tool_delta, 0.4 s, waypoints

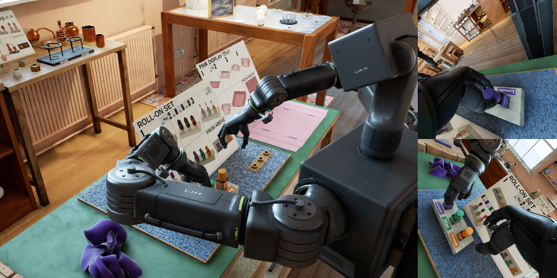R 79 607 961, 0 100 0, -99 0 14, 41, tips 12 12 105, 20 66 106, 6 67 106, -8 34 55, -18 33 50. L -34 702 843, 0 100 0, -99 0 -13, 18, tips 13 -24 104, 20 -55 105, 5 -54 105, -8 -35 48, -18 -35 43. Base. Camera 1678, 0 52 85, 100 0 0

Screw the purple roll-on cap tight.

R500500500500500500501t500500500i500500500m500500500r500500500l500500500 L499500500499500502505t501503500i500497500m500497500r500500500l500500500 B500500500
